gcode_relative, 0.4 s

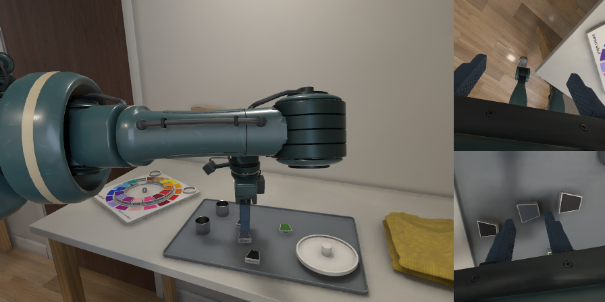R 273 -481 58, 0 1 -100, 100 -2 0, 39. L 499 161 222, 0 0 -100, 0 -100 0, 110. Base. Camera -356 -425 450, 95 -2 -32, -3 -100 -2

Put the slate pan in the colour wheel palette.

T1 G91 G1 X0.2 Y0.0 Z-6.3
